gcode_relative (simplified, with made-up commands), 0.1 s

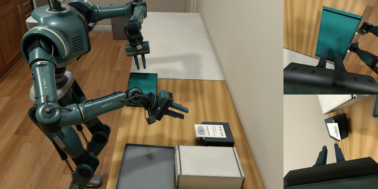R 621 -295 1006, 89 20 -41, -42 0 -91, 24. L 400 51 1014, 18 2 -98, -98 -12 -18, 21. Base. Camera 607 -1213 1673, -13 83 -54, 99 16 0

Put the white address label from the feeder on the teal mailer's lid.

T1 G91 G1 X1.6 Y-4.5 Z-1.0 A-0.8 B-1.3 C-0.8 S24.0
T2 G91 G1 X1.1 Y3.9 Z2.4 A0.1 B-0.3 C0.0 S0.3
